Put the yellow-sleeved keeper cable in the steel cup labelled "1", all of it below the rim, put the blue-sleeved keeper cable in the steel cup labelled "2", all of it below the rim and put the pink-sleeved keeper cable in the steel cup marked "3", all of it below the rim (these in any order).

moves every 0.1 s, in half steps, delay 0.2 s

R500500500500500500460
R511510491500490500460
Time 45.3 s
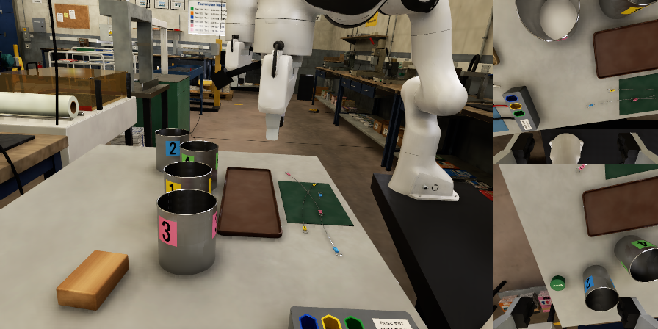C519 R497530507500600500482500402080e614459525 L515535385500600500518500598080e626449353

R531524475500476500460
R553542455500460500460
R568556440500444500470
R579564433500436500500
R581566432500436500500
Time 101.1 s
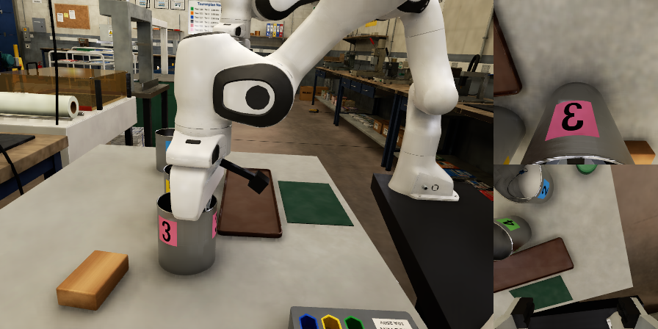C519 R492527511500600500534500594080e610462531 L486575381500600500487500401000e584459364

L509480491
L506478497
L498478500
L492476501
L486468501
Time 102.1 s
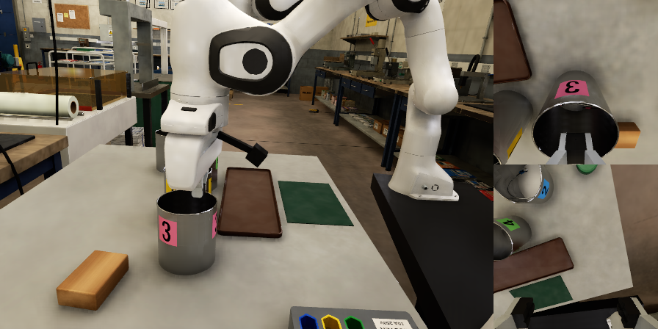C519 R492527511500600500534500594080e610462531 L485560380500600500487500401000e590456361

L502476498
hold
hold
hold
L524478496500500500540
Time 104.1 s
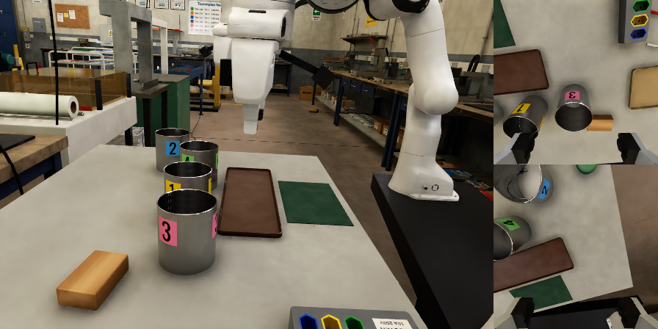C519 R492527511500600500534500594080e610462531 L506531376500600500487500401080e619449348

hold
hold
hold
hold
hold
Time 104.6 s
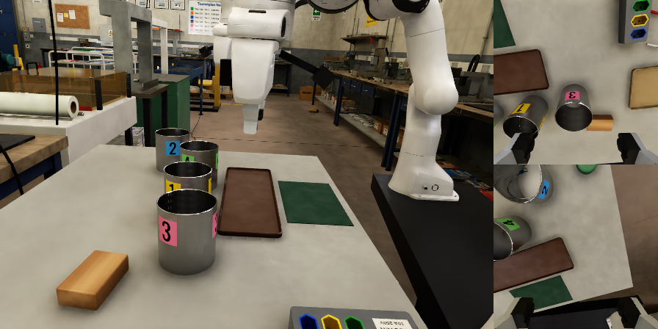C519 R492527511500600500534500594080e610462531 L506531376500600500487500401080e619449348

done
